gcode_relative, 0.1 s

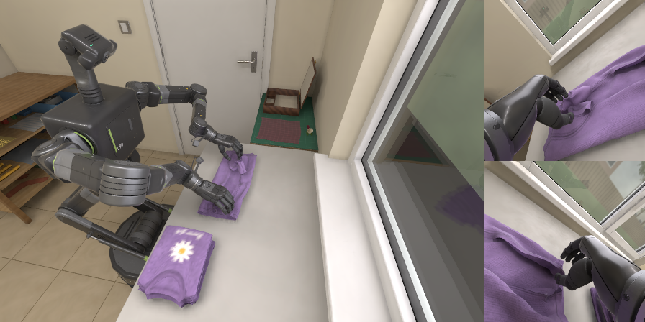R 519 -113 45, 37 -7 -93, 91 -18 37, 34, tips 15 22 124, 21 71 125, 4 72 126, -13 72 121, -28 74 109. L 500 163 60, 39 -2 -92, -92 6 -39, 35, tips 15 -22 124, 21 -72 126, 4 -72 125, -12 -72 121, -28 -74 109. Base. Camera 666 -626 749, -12 74 -66, 99 16 1

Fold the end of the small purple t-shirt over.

T1 G91 G1 X-3.3 Y0.4 Z0.8 A0.5 B2.3 C0.1 S34.3
T2 G91 G1 X-4.5 Y0.1 Z-0.3 A0.2 B2.7 C0.0 S34.5
